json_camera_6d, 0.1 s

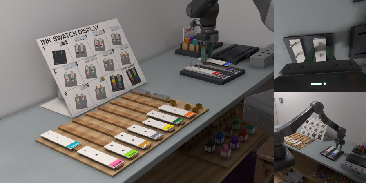R 321 -155 1724, 4 93 38, 70 -29 66, 39. Base. Camera 566, -4 -93 -37
{"arm": {"position": [0.321, -0.155, 1.724], "rotation": [-0.718, -0.237, 0.655, 0.695, -0.295, 0.656], "gripper": 0.039}, "base": [0.000, 0.000, 0.000]}

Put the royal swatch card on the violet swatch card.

{"arm": {"position": [0.321, -0.151, 1.726], "rotation": [-0.719, -0.234, 0.655, 0.694, -0.296, 0.656], "gripper": 0.000}, "base": [0.000, 0.000, 0.000]}
